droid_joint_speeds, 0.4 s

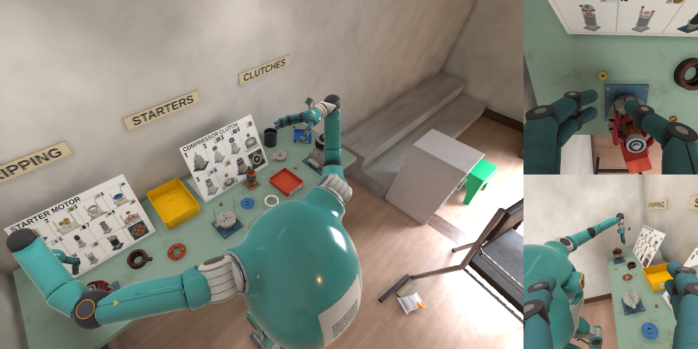R joints 46 51 46 112 -45 101 -98, 329 -286 433, 5 99 -16, 98 -8 -16, 126, tips 0 -75 146, 12 74 147, -12 74 147. L joints 61 82 -23 59 -102 103 -103, 484 612 167, -1 1 -100, -5 -100 -1, 31, tips 0 25 146, 12 -23 147, -12 -23 147. Torso joints 436. Base. Camera -241 340 1087, 52 -44 -73, -65 -76 0

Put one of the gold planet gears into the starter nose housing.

[0.00, 0.00, 0.00, 0.00, 0.00, 0.00, 0.00, 0.00, 0.000, 0.000, 0.000, 0.000, 0.000, 0.000, 0.000, 0.000, 0.000, 0.06, -0.31, -0.22, -0.58, -0.11, -0.25, -0.23, 0.75, 0.000, 0.000, 0.000, 0.000, 0.000, 0.000, 0.000, 0.000, 0.000, 0.001, 0.000, 0.000, 0.000]
